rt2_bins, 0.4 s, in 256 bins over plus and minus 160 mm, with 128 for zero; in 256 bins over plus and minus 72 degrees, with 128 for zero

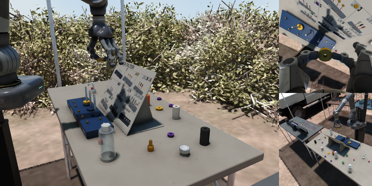R 456 163 338, 0 0 -100, 84 -54 0, 35, tips 0 -31 157, 30 95 176, 0 27 159, -30 94 176. Base. Camera 673 -910 518, -3 95 -31, 100 3 -2

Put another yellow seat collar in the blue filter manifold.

0 128 128 127 128 128 128 221 128 128 128 128 128 128 128 128 128 128 128 128 87 127 131
